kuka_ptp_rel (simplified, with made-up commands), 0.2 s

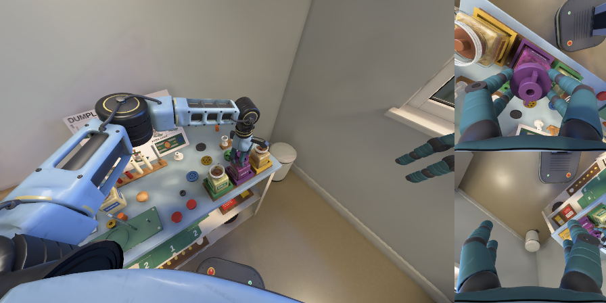R joints 1 110 30 117 -57 106 127, 343 -336 413, 0 0 -100, 0 100 0, 112, tips 19 -66 131, 19 66 131, -19 66 131, -19 -66 131. L joints 90 16 -102 77 -87 78 -134, 517 40 142, 0 0 -100, -97 25 0, 49, tips 19 33 130, 19 -32 131, -19 -33 131, -19 33 131. Torso joints 760. Base. Head 12 50. Camera 129 14 635, 63 14 -77, 21 -98 0

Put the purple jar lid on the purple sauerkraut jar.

R: PTP_REL {A1 -0.05, A2 0.06, A3 0.01, A4 -0.02, A5 0.02, A6 -0.05, A7 -0.01}
L: PTP_REL {A1 -0.30, A2 0.01, A3 0.36, A4 -0.12, A5 -0.44, A6 0.19, A7 -15.89}
L: GRIP(33.6)
L: SET_index({index_x 0.0, index_y 0.9, index_z 0.0})
